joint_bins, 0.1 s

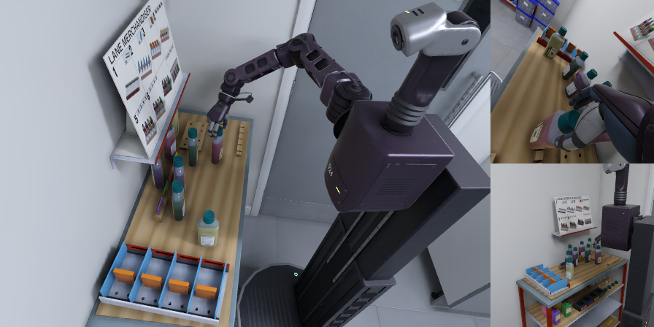R joints 87 87 -123 82 143 -44 -91, 366 -443 174, 0 0 -100, 62 79 0, 56, tips 12 5 104, 20 74 105, 5 73 105, -8 33 56, -18 32 50. Torso joints 870. Base. Camera 447 432 954, -15 -66 -73, -99 10 12

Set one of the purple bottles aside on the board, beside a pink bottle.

130 130 130 130 124 126 132 179 128 128 128 128 128 128 128 128 128 128 128 128 128 128 128 128 128 128 128
